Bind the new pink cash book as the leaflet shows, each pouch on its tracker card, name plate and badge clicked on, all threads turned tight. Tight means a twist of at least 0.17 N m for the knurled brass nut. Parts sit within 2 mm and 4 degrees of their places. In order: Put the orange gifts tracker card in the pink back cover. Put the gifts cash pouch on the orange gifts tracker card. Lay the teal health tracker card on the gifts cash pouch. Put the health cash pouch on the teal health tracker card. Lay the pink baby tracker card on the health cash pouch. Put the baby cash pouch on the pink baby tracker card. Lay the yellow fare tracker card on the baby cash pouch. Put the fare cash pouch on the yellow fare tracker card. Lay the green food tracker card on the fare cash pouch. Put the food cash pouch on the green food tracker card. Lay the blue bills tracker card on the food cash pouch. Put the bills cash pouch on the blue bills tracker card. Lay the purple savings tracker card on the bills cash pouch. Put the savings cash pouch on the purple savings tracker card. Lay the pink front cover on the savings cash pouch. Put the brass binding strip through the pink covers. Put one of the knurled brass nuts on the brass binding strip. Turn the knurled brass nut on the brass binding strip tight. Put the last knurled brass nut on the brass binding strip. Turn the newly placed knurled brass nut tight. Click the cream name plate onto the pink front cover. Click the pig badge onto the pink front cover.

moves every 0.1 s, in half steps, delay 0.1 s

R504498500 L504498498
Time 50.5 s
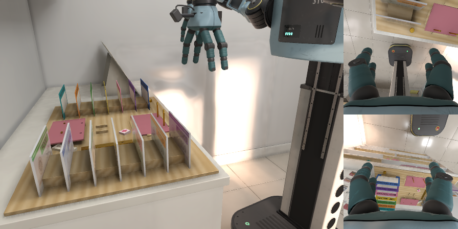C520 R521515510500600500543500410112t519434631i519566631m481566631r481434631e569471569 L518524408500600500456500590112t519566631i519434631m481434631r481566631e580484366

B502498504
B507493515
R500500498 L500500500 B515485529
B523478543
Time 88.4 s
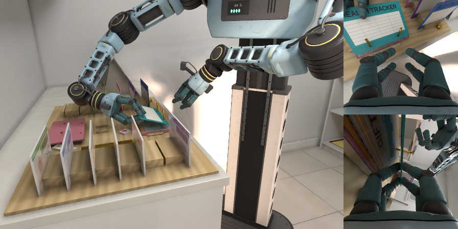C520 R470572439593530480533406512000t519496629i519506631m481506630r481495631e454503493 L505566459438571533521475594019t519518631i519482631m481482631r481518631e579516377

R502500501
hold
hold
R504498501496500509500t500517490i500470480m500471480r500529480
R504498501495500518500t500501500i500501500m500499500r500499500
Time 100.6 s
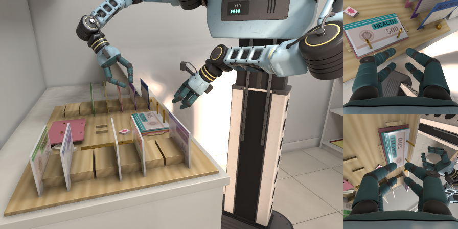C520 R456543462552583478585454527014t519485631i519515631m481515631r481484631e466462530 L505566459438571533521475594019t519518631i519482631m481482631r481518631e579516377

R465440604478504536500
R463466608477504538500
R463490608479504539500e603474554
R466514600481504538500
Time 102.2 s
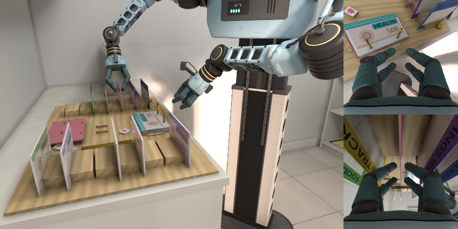C520 R443561493515589457596498529014t519485631i519515631m481515631r481484631e486461544 L505566459438572533521475594019t519518631i519482631m481482631r481518631e579516377

hold
R503498499
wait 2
Rt500504500i500496500m500495500r500505500
hold
Rt500504500i500496500m500494500
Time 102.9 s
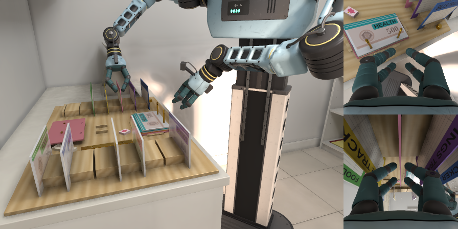C520 R443561493514589457596498529013t519486631i519515631m481515631r481485631e485461544 L505566459438572533521475594019t519518631i519482631m481482631r481518631e579516377

Rt500504500i500496500m500494500r500505500
Rt500504500i500496500m500494500r500505500
Rt500504500i500496500m500495500
Rt500505500i500496500m500499499r500505500
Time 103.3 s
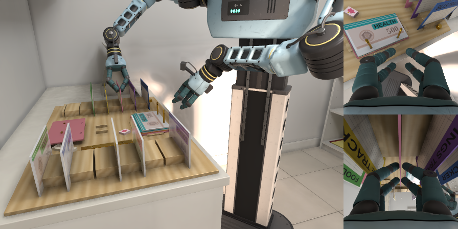C520 R443561493514589457596498529003t519491631i519510631m481508631r481491631e485461544 L505566459438572533521475594019t519518631i519482631m481482631r481518631e579516377

Rt500499500i500496500m500499499r500499500
R503496499t500501499i500499499m500496498r500502499
R503486499t500515492i500478488m500474486r500523487
R503468499t500529481i500462469m500459467r500540468
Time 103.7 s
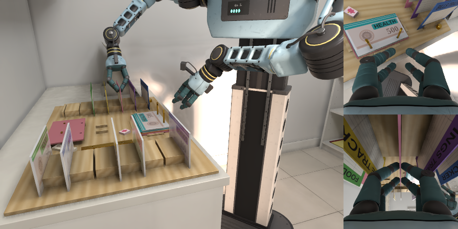C520 R443561493514589457596498529000t519492631i519508631m481507631r481492631e486461544 L505566459438572533521475594019t519518631i519482631m481482631r481518631e579516377

R504436501t500535472i500455453m500453450r500547451
R504404500
R508378490502500494500
R512368479503500486500e530460499
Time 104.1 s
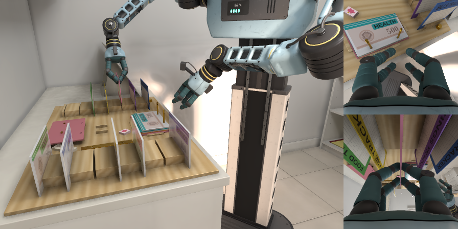C520 R443547493514589457596498528000t519495629i519505630m481505631r481494630e491455545 L505566459438571533521475594019t519518631i519482631m481482631r481518631e579516377

R521382463506498472500t499533474e502470490
R526406448511498461500e468484482
R531442437513500454500
R531470430514500452500
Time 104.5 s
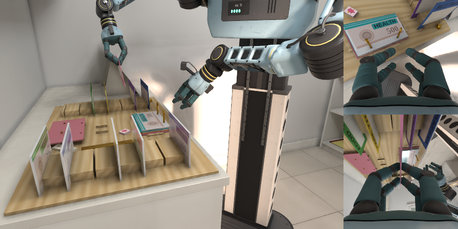C520 R447531486531588462594479528000t519495630i519505630m481505631r481494630e489450543 L505566459438571533521475594019t519518631i519482631m481482631r481518631e579516377

R533494429512500451500
R533508429512500451500
R533520431514500452500
R535528432514500452500
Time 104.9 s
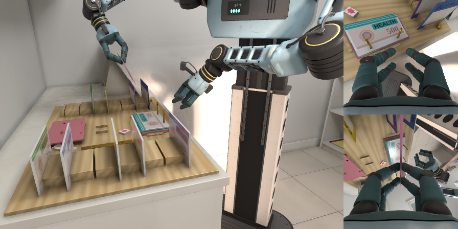C520 R452531474554578469584452525000t518495630i519505630m481505631r481494630e475455536 L505566459438571533521475594019t519518631i519482631m481482631r481518631e579516377

R535534432514500452500
R535538432514500452500
R535540432514500452500
R535542432514500452500
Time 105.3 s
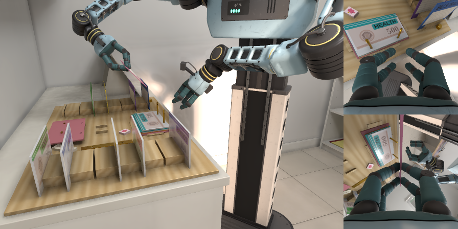C520 R457536464572564475569431521000t518495630i519505630m481505631r481494630e465462529 L504566459438572533521475594019t519518631i519482631m481482631r481518631e579516377

R535542432513500454500
R535542432513502454500
R535542432515502454500
R536546434515500454500
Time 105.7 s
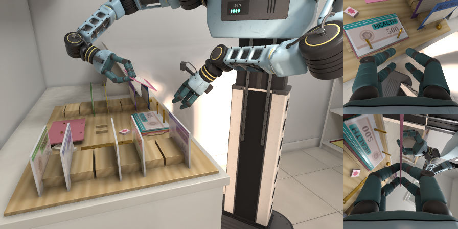C520 R463543451589541479544411513000t518495630i519505630m481505631r481494630e454480514 L504566459438572533521475594019t519518631i519482631m481482631r481518631e579516377

R534554438515500456500
R532562444511500461500
R525570456509502471500
R518572470505502481500
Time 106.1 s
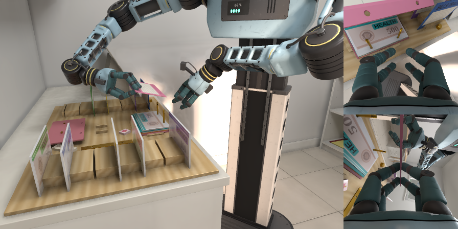C520 R468552442596522482523403507000t518495630i519505630m481505631r481494630e452491503 L504566459438572533521475594019t519518631i519482631m481482631r481518631e579516377

R513562483
R508550495501500496500
R505530498
hold
